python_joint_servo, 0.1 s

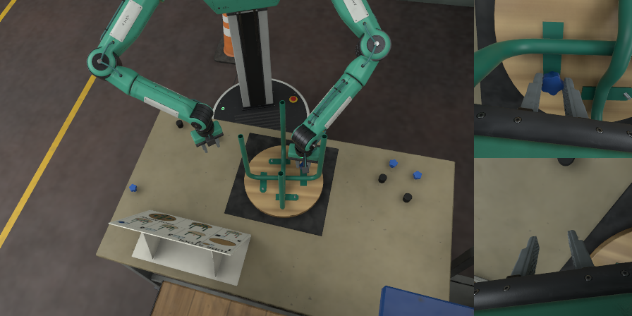R joints 64 42 -98 100 -116 69 -136, 516 -203 118, 0 0 -100, -34 94 0, 42. L joints 60 24 -95 71 68 -66 35, 610 143 50, -1 0 -100, -29 -96 0, 29. Torso joints 773. Base. Camera 1319 -6 1431, -49 -7 -87, 7 99 -12
right.servo_j([1.111, 0.735, -1.717, 1.747, -2.017, 1.200, -2.368])
right.gripper.move(0.042)
left.servo_j([1.042, 0.427, -1.653, 1.239, 1.191, -1.147, 0.616])
left.gripper.move(0.029)
torso.move(0.773)
base.move(0.000, 0.000, 0.000)

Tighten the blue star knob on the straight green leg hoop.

right.servo_j([1.111, 0.734, -1.717, 1.746, -2.017, 1.199, -2.368])
left.servo_j([1.066, 0.426, -1.710, 1.249, 1.194, -1.113, 0.153])
left.gripper.move(0.018)
